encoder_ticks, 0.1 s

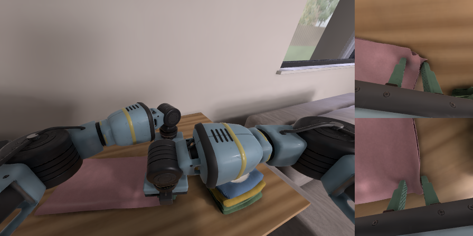R joints 131 10 -97 106 82 -83 94, 454 32 775, 18 2 -98, 7 -100 -1, 30. L joints 125 8 -90 64 92 -91 60, 608 34 775, -5 1 -100, 7 -100 -1, 32. Torso joints 257. Base. Head 0 30. Camera 248 0 1182, 87 0 -50, 0 -100 0
3536,2158,945,3257,2986,1106,3113,30,3472,2142,1019,2778,3091,1011,2732,32,257,0,0,2048,2048,2389

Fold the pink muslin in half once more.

3534,2143,942,3245,2985,1102,3115,21,3468,2153,1019,2787,3090,1011,2730,22,257,0,0,2048,2048,2389
